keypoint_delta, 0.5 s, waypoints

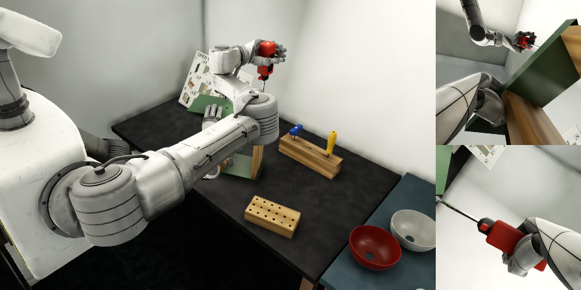R 217 469 1088, 99 14 -3, 3 -4 100, 0, tips 18 42 128, 24 56 132, 6 50 130, -11 56 129. L 1 710 1122, 11 -6 99, 3 100 6, 10, tips 18 -45 132, 28 -71 137, 7 -71 138, -11 -72 132. Base. Camera 1736, 0 61 79, 100 0 0

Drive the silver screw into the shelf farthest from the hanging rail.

R502501501500500501500500501t490516495i498490496m500500499r500499499 L500506501497494499498513501t503474486i494527490m499520492r500507498 B500500500
